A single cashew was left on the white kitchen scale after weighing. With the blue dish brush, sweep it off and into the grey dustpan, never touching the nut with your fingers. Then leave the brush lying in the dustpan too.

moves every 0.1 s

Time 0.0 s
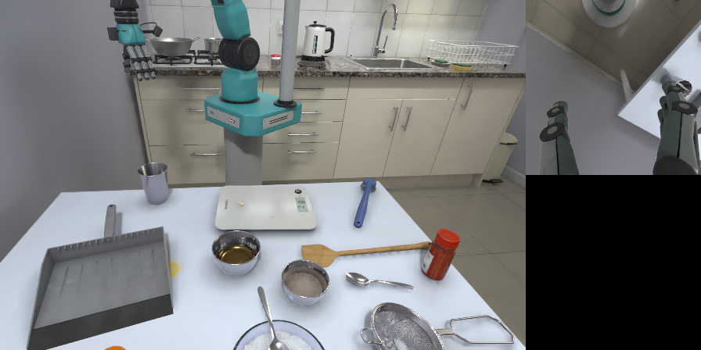C530 R409543468500600500570500429106t500436622i519562623m500562623r481562623

hold
R500501498500502500500t500503500i500496500m500496500r500496500
R501502496500504500500t500507500i500493500m500493500r500493500
R502503492501508500500t500510500i500490500m500490500r500490500
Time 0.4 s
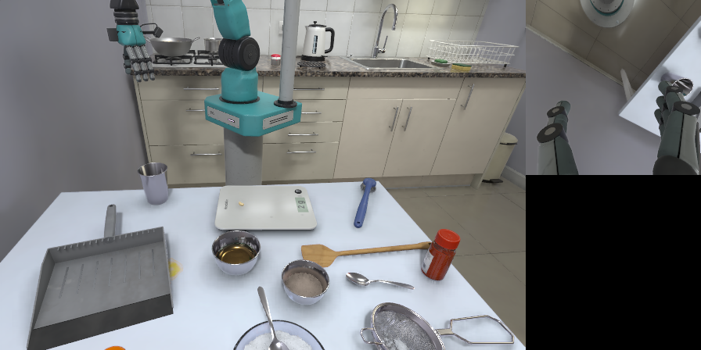C530 R410544467500600500567500426101t500441622i519557624m500557624r481557624

R503505487501512500500t500511499i500490499m500490499r500490499
R503507484501515500500t500509499i500490499m500490499r500490499
R503508483501517500500t500508500i500490500m500490500r500490500
R504508482501519500500t500506500i500489500m500489500r500489500
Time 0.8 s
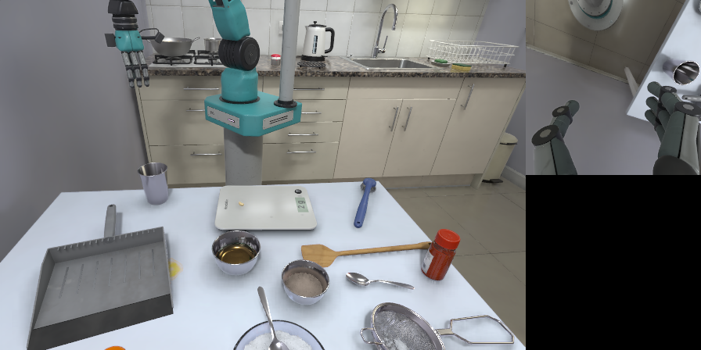C530 R411547460500600502548501412078t500451622i519544623m500544623r481544623

R504509481501519500500t500506500i500489500m500489500r500489500
R504508481501518500500t500507500i500488500m500488500r500488500
R504508481501518499500t500508499i500488500m500488500r500488500
R504508482501519499500t500509499i500488500m500488500r500488500
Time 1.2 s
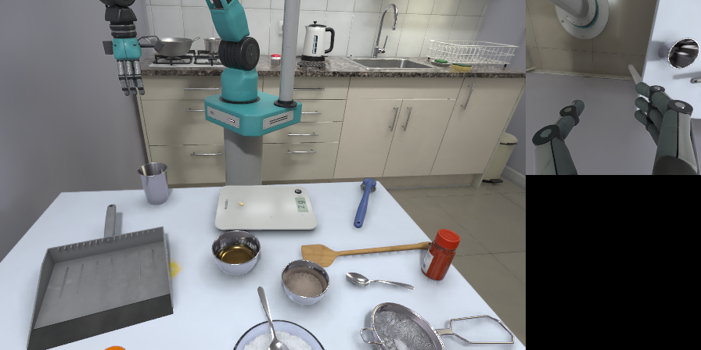C530 R413551452501600503521503402058t500458622i519531623m500531623r481531623

R504509482501519500500t500510500i500495500m500495500r500495500
R503509481501518500500t500510500i500495500m500495500r500495500
R503508481501518499500t500510500
R504508482501518499500t500510500
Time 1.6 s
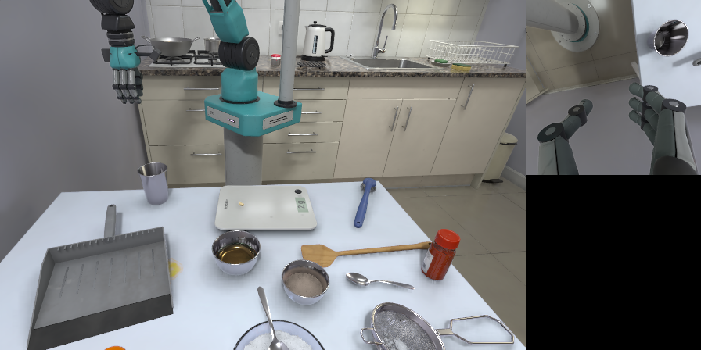C530 R415554444503600505493505400041t500469622i519525623m500525623r481525623

R504509482500519499500t500507499i500495499m500495499r500495499
R504509481500519499500t500501500i500499500m500499500r500499500
R504509481501518499500t500502500
R503509482501518499500t500506499i500498500m500498500r500498500
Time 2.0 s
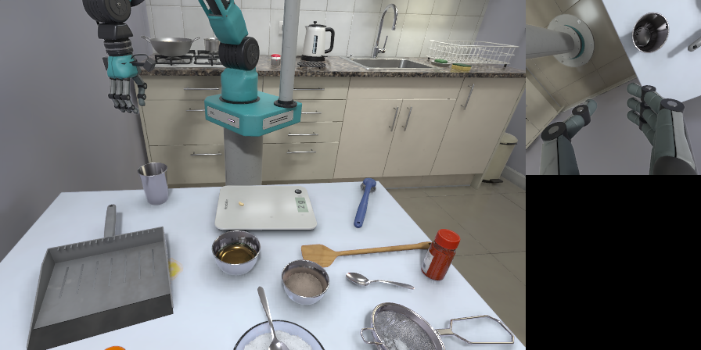C530 R417558435506600504466506406035t500473622i519523623m500523623r481523623

R503508482500518499500t500514497i500494499m500494499r500494499
R504508481500519499500t500501500i500501500m500501500r500501500
R504509482500519499500
R504510482500518499500
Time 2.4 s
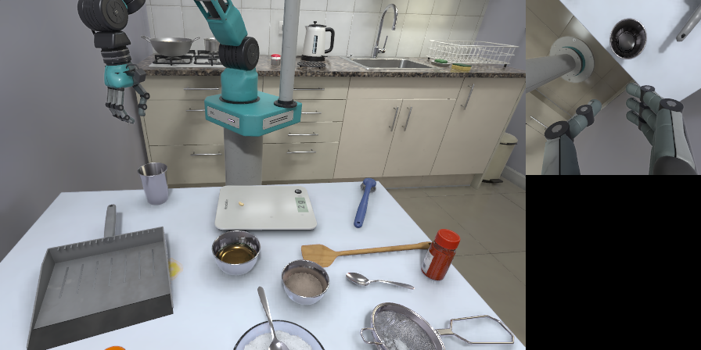C530 R419562427509600503441507420031t500477621i519522623m500522623r481522623

R503509481500518499500
R504509481500519499500
R504510482500519499500
R504509482500518499500
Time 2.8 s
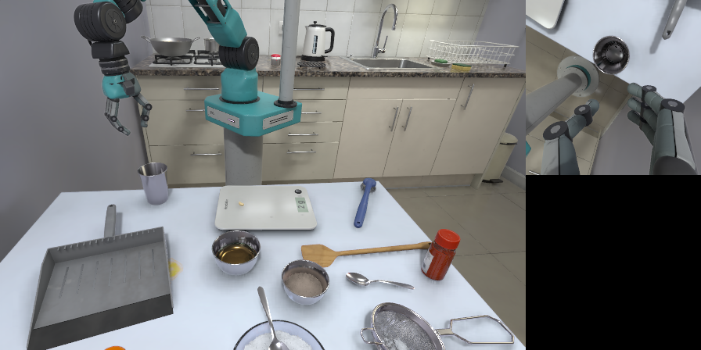C530 R421566419511599500421509440033t500475621i519523623m500523623r481523623

R503509482500518499500
R504510482500519499500
R504510482499519499500
R504510481499518499500
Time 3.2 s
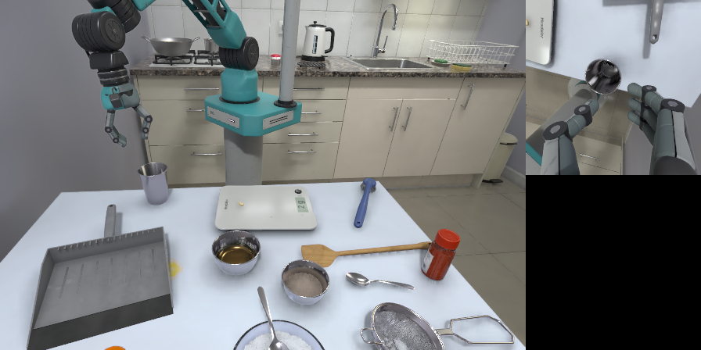C530 R423570411512599497407510464034t500475621i519523623m500523623r481523623

R504510481499518499500
R504510482499519499500
R503510482499519499500
R504510482500518499500
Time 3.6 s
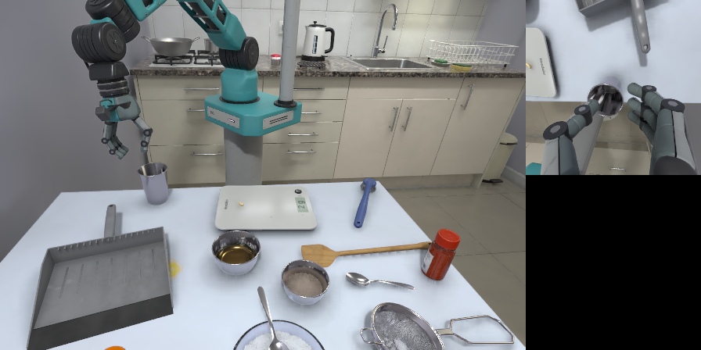C530 R425575403512599492401512491034t500475621i519523623m500523623r481523623

R504510482499518499500
R504510481499519500500
R504510482499519500500
R504510482499518499500
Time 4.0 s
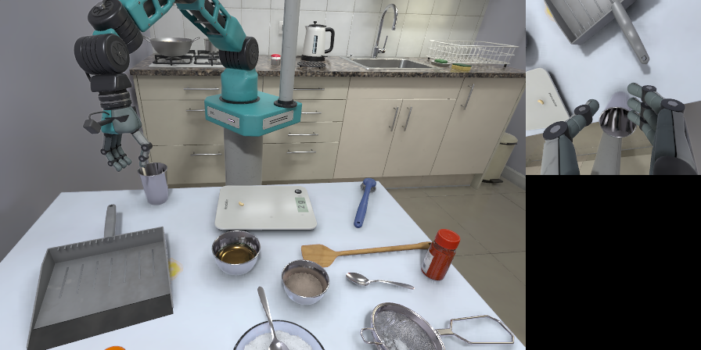C530 R428579395510599488403513519034t500475621i519523623m500523623r481523623

R503511482499518499500
R504511481499519500500
R505510481499519500500
R504510482498518500500
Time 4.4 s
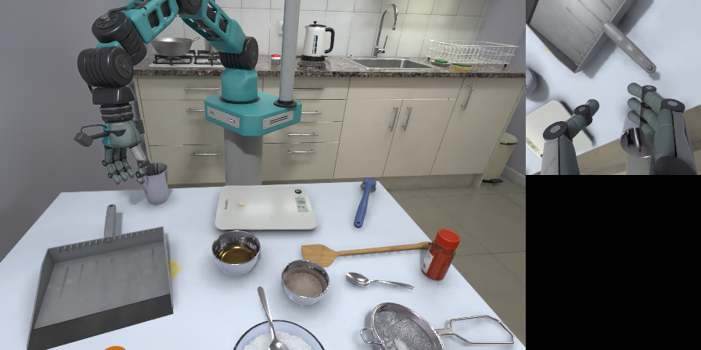C530 R430584387507598484412514546034t500475621i519523623m500523623r481523623

R504511482498518500500
R504511482499518500500
R504511481499518500500
R504511481499519500500
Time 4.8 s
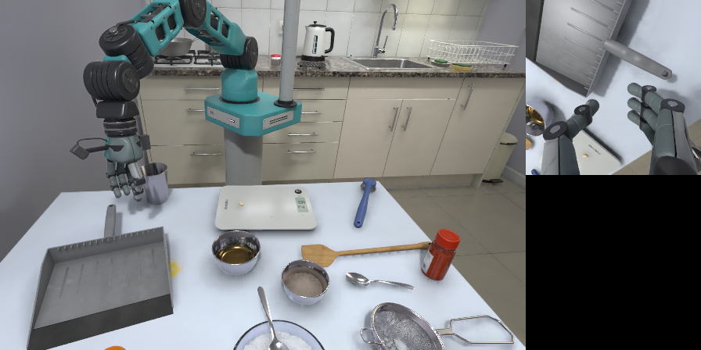C530 R432589378503598481428515568034t500475621i519523623m500523623r481523623

R504511482499519500500
R505511482499518500500
R505511481498518501500
R504510482498518501500
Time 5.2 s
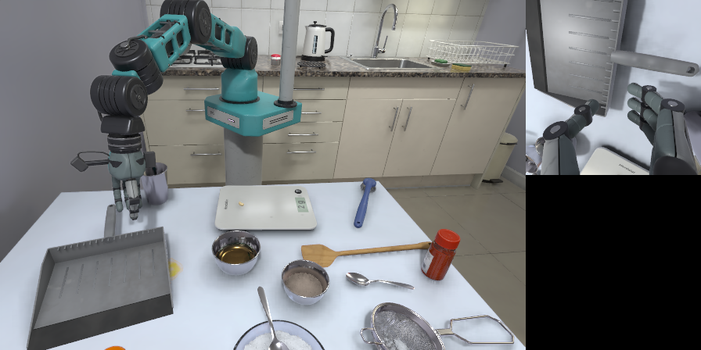C530 R434593370497598479450517585034t500475621i519523623m500523623r481523623

R504510484499516500500
R502508488499513500500
R502505491499509501500
R501502495500505501500
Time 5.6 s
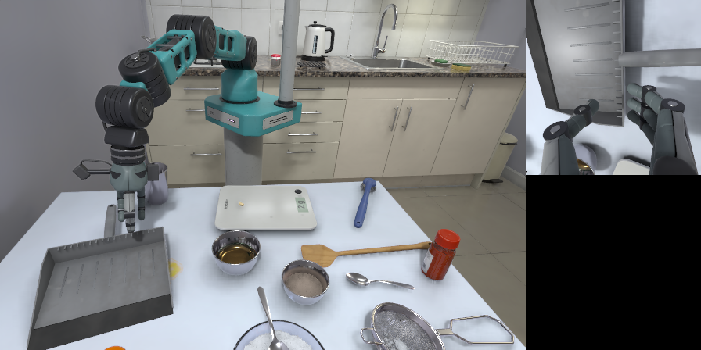C530 R435596366493597479465518592034t500475621i519523623m500523623r481523623

hold
hold
R500500500
hold
R500503500t500503500i500497500m500497500r500497500
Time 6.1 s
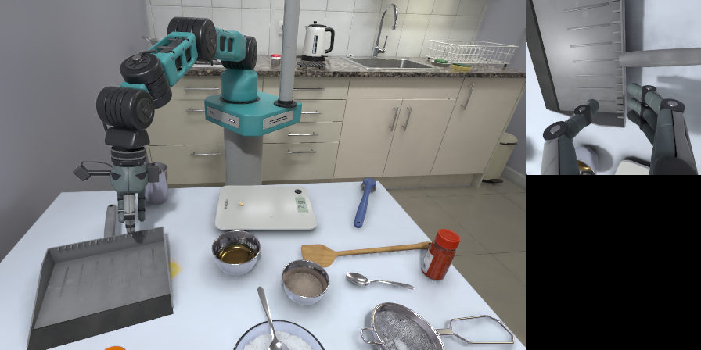C530 R435597365493597479466517592033t500475621i519523623m500523623r481523623

R500506500t500504500i500495500m500495500r500495500
R500512500t500504500
R500517501501500500500t500504500i500495500m500495500r500495500
R500520502t500504500i500495500m500495500r500495500
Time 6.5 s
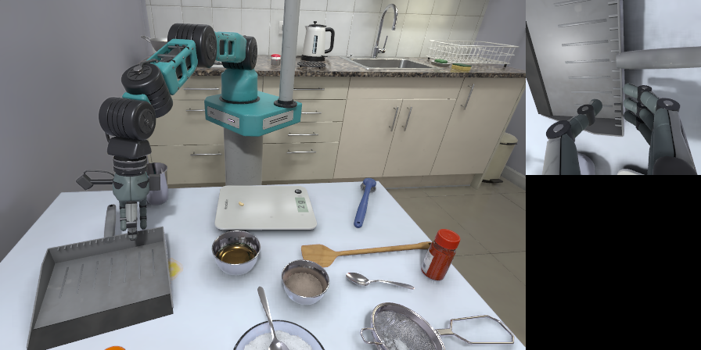C530 R435603366493598480466517593024t500479621i519518623m500518623r481518623

R500519501t500504500i500495500m500495500r500495500
R500516501t500504500i500495500m500495500r500495500
R500511500501500500500t500504500i500495500m500495500r500501500
R500505500t500504500i500495500m500495500r500502500
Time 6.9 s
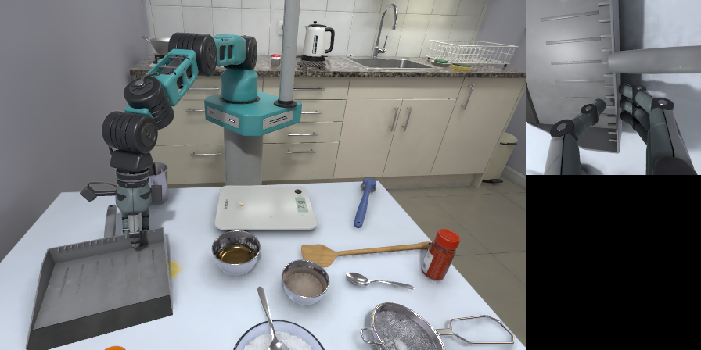C530 R435609366493598481466516593014t500484621i519513623m500513623r481515623

Rt500504500i500500501m500501500r500502500
Rt500504500i500501500m500502500
Rt500504500i500502500m500502500
Rt500504500
